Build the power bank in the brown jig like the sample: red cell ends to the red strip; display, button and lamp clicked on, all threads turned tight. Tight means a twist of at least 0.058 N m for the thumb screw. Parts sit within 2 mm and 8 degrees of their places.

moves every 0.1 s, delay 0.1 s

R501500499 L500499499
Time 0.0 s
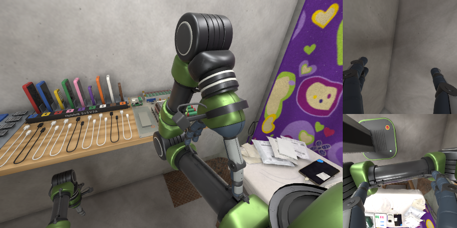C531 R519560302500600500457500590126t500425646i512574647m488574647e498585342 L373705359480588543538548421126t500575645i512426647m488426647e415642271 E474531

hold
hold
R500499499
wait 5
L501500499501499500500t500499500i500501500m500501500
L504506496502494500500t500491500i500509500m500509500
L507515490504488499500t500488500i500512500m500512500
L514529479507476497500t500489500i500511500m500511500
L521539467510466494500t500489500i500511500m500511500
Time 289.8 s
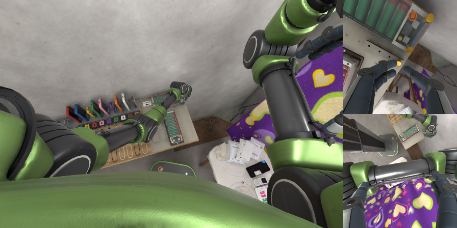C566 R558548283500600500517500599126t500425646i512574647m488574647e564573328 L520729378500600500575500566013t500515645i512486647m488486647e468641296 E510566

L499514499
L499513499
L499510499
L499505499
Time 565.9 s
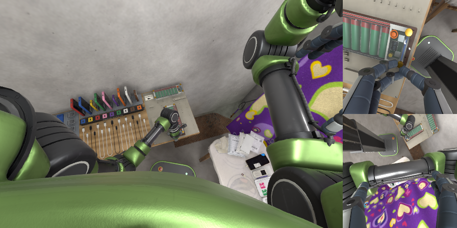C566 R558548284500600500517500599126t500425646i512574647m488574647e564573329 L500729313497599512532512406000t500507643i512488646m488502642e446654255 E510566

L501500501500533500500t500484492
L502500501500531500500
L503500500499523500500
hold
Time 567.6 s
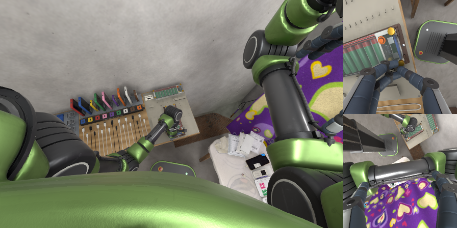C566 R558548283500600500517500599126t500425646i512574647m488574647e564573328 L499729315502599512490512401000t500505642i512488646m488496644e448654258 E510566

Lt500514503i500496500
Lt500505502
L501498499t500500501i500499500
L502496498t500497500i500501500m500500501
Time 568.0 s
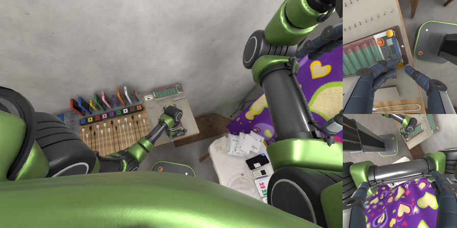C566 R558548284500600500517500599126t500425646i512574647m488574647e564573329 L499729314502599512490512401018t500519646i512484646m488484646e448654258 E510566

L502492498501501500500m500501500
L501490498m500501500
hold
hold
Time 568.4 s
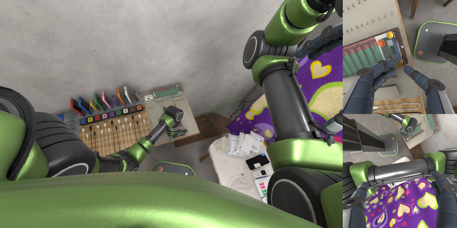C566 R558548284500600500517500599126t500425646i512574647m488574647e564573329 L500726314502599512489513401015t500517645i512485646m488485647e447654258 E510566

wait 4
L499499500
hold
hold
hold
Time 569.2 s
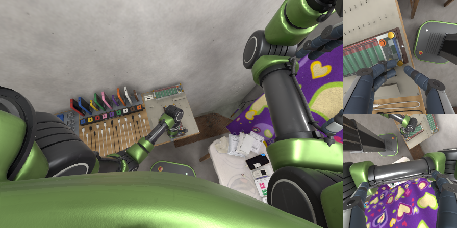C566 R558548284500600500517500599126t500425646i512574647m488574647e564573329 L500726314502599512489513401015t500517645i512485646m488485647e447654258 E510566

hold
L500500499500498500500
L500501498499491500500
L500502497499481499500
L500502497499469499500
L501501496500460499500
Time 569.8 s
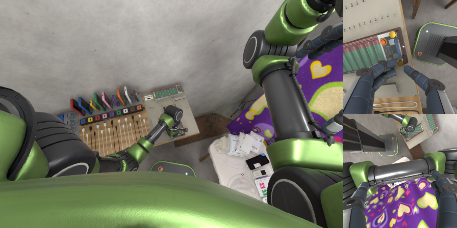C566 R558548284500600500517500599126t500425646i512574647m488574647e564573329 L500726314501599512502512401015t500517645i512485646m488485647e447654257 E510566

L502502497500455500500
L502504497500454499500
L501505498500459499500
L501505498501466499500
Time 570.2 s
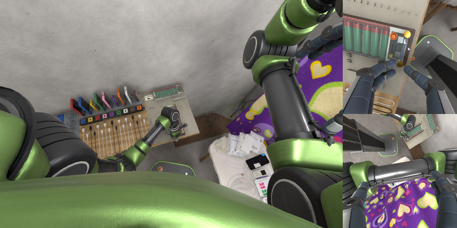C566 R558548284500600500517500599126t500425646i512574647m488574647e564573329 L500727313495599510551512415015t500517645i512485646m488485647e444654253 E510566

L501503499501479500500
L500502499
hold
hold
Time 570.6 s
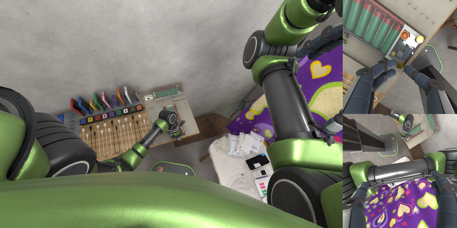C566 R558548284500600500517500599126t500425646i512574647m488574647e564573329 L501729313493599510570512429015t500517645i512485646m488485647e443654252 E510566

hold
L500501499t500495500i500504500m500505500
hold
L500501499t500495500i500504500m500506500
Lt500495500i500504500m500506500
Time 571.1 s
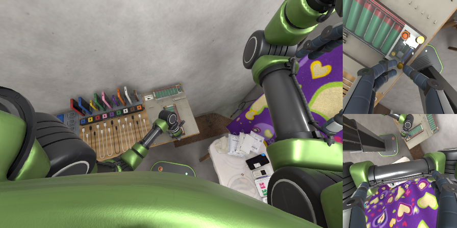C566 R558548284500600500517500599126t500425646i512574647m488574647e564573329 L501729313493599510570512429008t500513646i512487646m488489647e443654251 E510566

Lt500500499i500502500m500506500
Lt500498499i500501499m500501499
Lt500490495i500508497m500506496
L500501499500501500500t500481491i500514494m500512493
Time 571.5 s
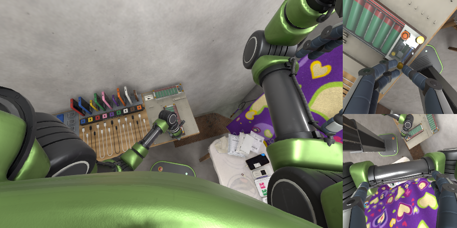C566 R558548284500600500517500599126t500425646i512574647m488574647e564573329 L501729313493599510570512429003t500511645i512487646m488495645e443654252 E510566

L499500499500510500500t500477487i500519492m500515492
L498500500500521500500t500479489
L498500501499529500500m500508496
L498500501499532500500t500481490
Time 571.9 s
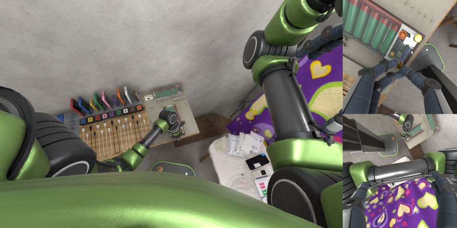C566 R558548284500600500517500599126t500425646i512574647m488574647e564573329 L500729313495599511556512418000t500508644i512487646m488502642e444654253 E510566

L499500501500533500500i500520491
L499500501500533500500
L500500501500533500500
L500500501500533500500
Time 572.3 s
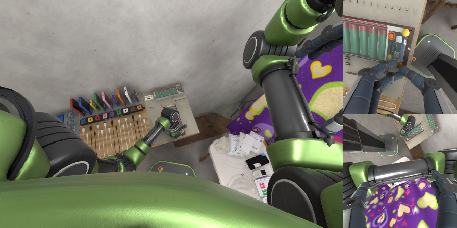C566 R558548284500600500517500599126t500425646i512574647m488574647e564573329 L500729314498599512526512404000t500507643i512487646m488502642e446654256 E510566

L501500502500534500500
L502500502500532500500
L502500501500523500500
L503500499
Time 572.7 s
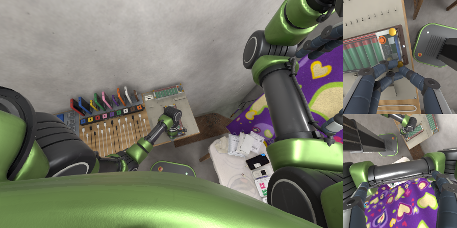C566 R558548284500600500517500599126t500425646i512574647m488574647e565573329 L500729314503599512489513401000t500506643i512488646m488502642e448654258 E510566

hold
Lt500482490i500518492
hold
hold
L501499499500500500500
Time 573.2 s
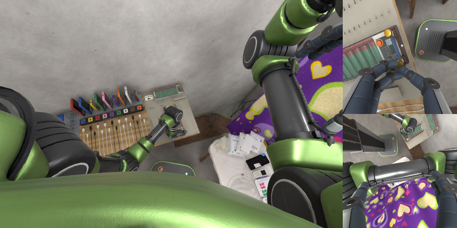C566 R558548284500600500517500599126t500425646i512574647m488574647e565573329 L500729314503599512483513402000t500506643i512488646m488501642e448654258 E510566

hold
hold
Li500518492
L500499499500500500500
hold
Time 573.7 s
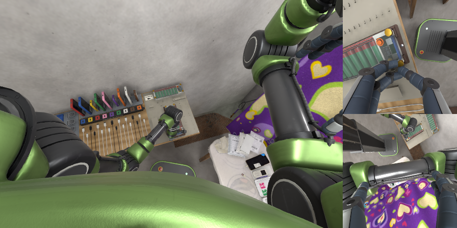C566 R558548284500600500517500599126t500425646i512574647m488574647e564573328 L499729315503599512484513402000t500505643i512488646m488501642e448654258 E510566

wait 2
Lt500486491
Lt500487491m500509495
Lt500493495i500512495m500504498
Lt500505501i500503499m500493502
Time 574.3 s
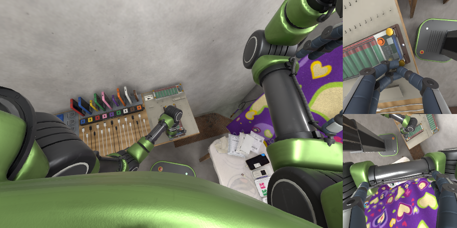C566 R558548283500600500517500599126t500425646i512574647m488574647e564573328 L499729315503599512484513402000t500502641i512490645m488499643e448654258 E510566

Lt500515504i500495501m500484504
Lt500516504i500494501m500484504
L501500497t500514504i500495501
Lt500506501m500496501
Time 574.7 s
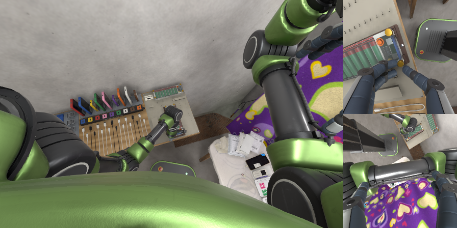C566 R558548284500600500517500599126t500425646i512574647m488574647e564573329 L499729315503599512484512402018t500519646i512485647m488483647e448654258 E510566

L502498499500501500500t500501500i500499500
L503496499500501499500t500498500
L503493498501501498500t500498500m500501500
L502491498502501498500
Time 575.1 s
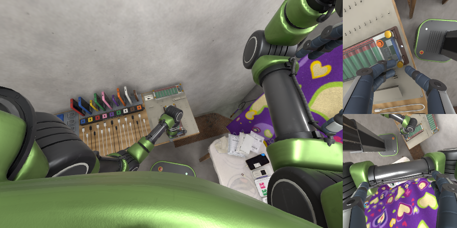C566 R558548284500600500517500599126t500425646i512574647m488574647e564573329 L500728314504599512483513402018t500518646i512484647m488483647e448654258 E510566

L500492498502500498500
Lt500499500m500501500
hold
hold
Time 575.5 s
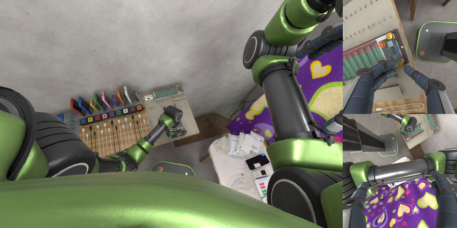C566 R558548284500600500517500599126t500425646i512574647m488574647e564573329 L500726314506599514483515403016t500517646i512484647m488484647e447654257 E510566

hold
L499492499502500498500t500507500i500493500m500492500
L497483496505500496500t500512500i500488500m500488500
L490471488509500492500
L481463478512500490500
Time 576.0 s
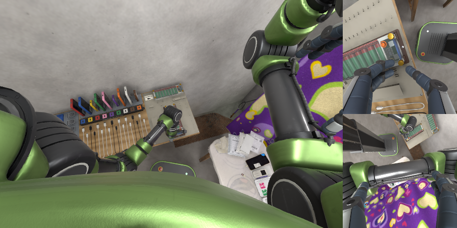C566 R558548284500600500517500599126t500425646i512574647m488574647e564573328 L499723314508598517484518403032t500525646i512476647m488476647e443654252 E510566

L472458469512500489500
L467457464510500491500
L470463467507500494500
L477472474
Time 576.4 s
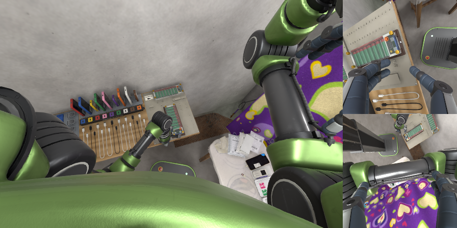C566 R558548284500600500517500599126t500425646i512574647m488574647e564573329 L490707303520593530487533407040t500529646i512472647m488472647e429650234 E510566

L487484485
hold
hold
hold
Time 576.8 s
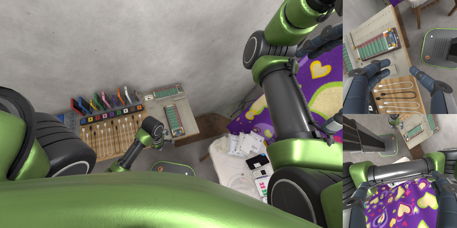C566 R558548284500600500517500599126t500425646i512574647m488574647e564573329 L487703300521593531487534407040t500529646i512472647m488472647e426649229 E510566

hold
hold
hold
hold
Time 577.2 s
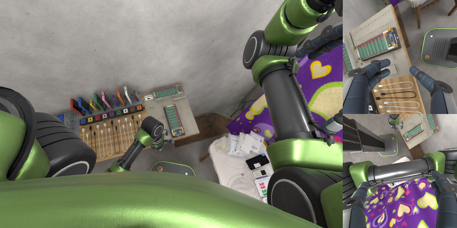C566 R558548284500600500517500599126t500425646i512574647m488574647e564573329 L486703300521593531487534407040t500529646i512472647m488472647e426649229 E510566

L500500499
hold
hold
hold
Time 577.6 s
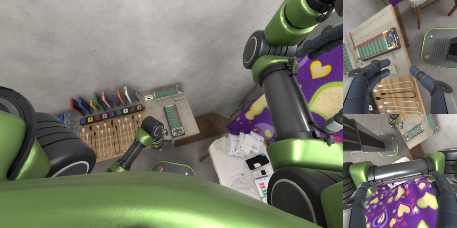C566 R558548284500600500517500599126t500425646i512574647m488574647e564573329 L486703300521593531487534407040t500529646i512472647m488472647e426649229 E510566

hold
hold
hold
hold
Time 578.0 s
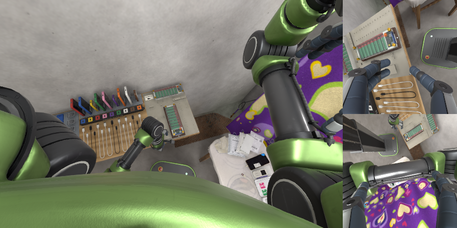C566 R558548284500600500517500599126t500425646i512574647m488574647e564573329 L486703300521593531487534407040t500529646i512472647m488472647e426649229 E510566

done
